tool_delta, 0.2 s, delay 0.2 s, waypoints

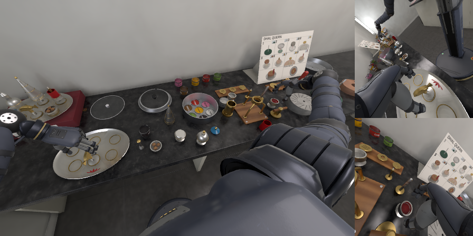R 592 523 570, 0 100 0, -6 0 100, 64, tips 15 7 124, 24 86 125, 6 87 125, -10 40 66, -21 39 59. L -387 500 220, 0 100 0, -100 0 -8, 82, tips 15 1 125, 24 -95 126, 6 -96 126, -10 -40 66, -21 -39 60. Base. Head -34 52. Camera 605, 0 79 62, 100 0 0

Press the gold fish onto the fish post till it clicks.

R500500500500500500501t500500500i500500500m500500500r500500500l499500499 L498501532500500501455t500479500i500520499m500523500r500500499l500500500 B500500500
